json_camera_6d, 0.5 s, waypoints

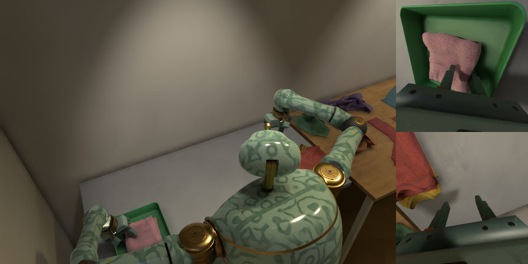R 341 22 1410, -12 78 62, -94 11 -31, 60. L -277 427 1249, 45 56 70, -84 53 11, 33. Base. Camera 1152, -6 -76 -64
{"right": {"position": [0.341, 0.022, 1.410], "rotation": [0.307, 0.618, -0.723, -0.945, 0.106, -0.311], "gripper": 0.060}, "left": {"position": [-0.277, 0.427, 1.249], "rotation": [0.312, 0.634, -0.708, -0.839, 0.533, 0.108], "gripper": 0.033}, "base": [0.000, 0.000, 0.000]}

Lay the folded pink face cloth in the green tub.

{"right": {"position": [0.341, 0.022, 1.410], "rotation": [0.307, 0.618, -0.723, -0.945, 0.105, -0.311], "gripper": 0.060}, "left": {"position": [-0.285, 0.416, 1.235], "rotation": [0.312, 0.634, -0.708, -0.839, 0.533, 0.107], "gripper": 0.033}, "base": [0.000, 0.000, 0.000]}
